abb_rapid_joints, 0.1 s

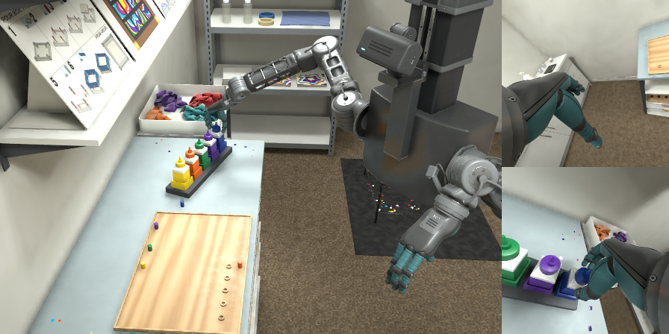R joints 64 127 -90 101 66 -43 64, 207 -803 127, 1 0 -100, 32 -95 0, 50, tips 15 14 125, 24 79 125, 6 80 126, -10 40 66. L joints 83 79 -47 123 82 -93 41, 451 339 378, 1 0 -100, -100 0 -1, 96, tips 15 12 123, 21 -106 124, 4 -106 125, -13 -107 122. Torso joints 504. Base. Camera 1149 761 1103, -49 -69 -54, -81 58 0
T_ROB_R: MoveAbsJ [63.6,127.1,-89.7,100.8,66.5,-43.4,64.4], vmax, fine, tool0;
T_ROB_R: g_MoveTo 50.1;
T_ROB_R: Set_thumb [14.6,14.3,124.6];
T_ROB_R: Set_index [24.0,79.2,125.3];
T_ROB_R: Set_middle [5.7,79.7,125.6];
T_ROB_R: Set_ring [-10.4,40.4,66.0];
T_ROB_L: MoveAbsJ [82.7,78.6,-47.4,123.0,82.4,-93.1,41.2], vmax, fine, tool0;
T_ROB_L: g_MoveTo 96.0;
T_ROB_L: Set_thumb [15.0,12.0,123.1];
T_ROB_L: Set_index [21.1,-105.7,124.2];
T_ROB_L: Set_middle [4.0,-106.2,125.3];
T_ROB_L: Set_ring [-12.6,-106.9,121.5];
Set_torso [504.3];
Set_base [0.0,0.0,0.0];

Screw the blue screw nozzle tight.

T_ROB_R: MoveAbsJ [64.3,129.0,-91.7,98.4,80.2,-32.6,37.6], vmax, fine, tool0;
T_ROB_R: Set_thumb [14.6,13.9,124.6];
T_ROB_R: Set_index [24.0,80.1,125.1];
T_ROB_R: Set_middle [5.7,79.6,125.7];
T_ROB_R: Set_ring [-10.3,40.4,66.2];
T_ROB_L: MoveAbsJ [82.8,78.6,-47.4,123.0,82.5,-93.1,41.2], vmax, fine, tool0;
Set_base [0.1,-0.1,0.0];
